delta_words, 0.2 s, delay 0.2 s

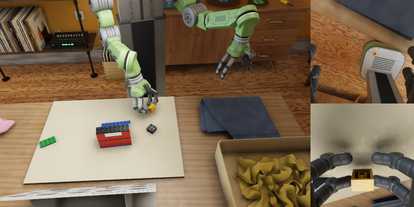R -47 796 766, 31 93 -21, 56 0 83, 23, tips 19 -20 131, 18 20 131, -18 21 131, -18 -21 131. L 344 681 895, -1 100 0, -91 0 -42, 126, tips 18 74 147, 18 -74 147, -18 -74 147, -18 74 147. Base. Camera 824, -2 71 71, 100 2 0

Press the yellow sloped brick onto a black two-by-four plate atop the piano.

R down 3 tipnear 1 tipright 1t500500500i500500500m500489496r500511496 L right 0 B500500500
